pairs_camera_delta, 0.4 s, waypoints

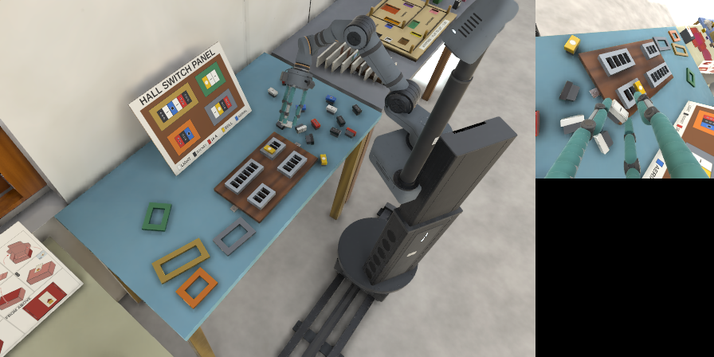R 79 -238 1581, -26 94 22, -27 15 -95, 51. Base. Camera 2219, 1 -57 -82

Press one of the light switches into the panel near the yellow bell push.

position x=-29 y=+38 z=-17 rotation rx=-19.3 ry=-1.6 rz=+16.2 grip=-11 | base forward=+0 left=+0 turn_left=+0.0
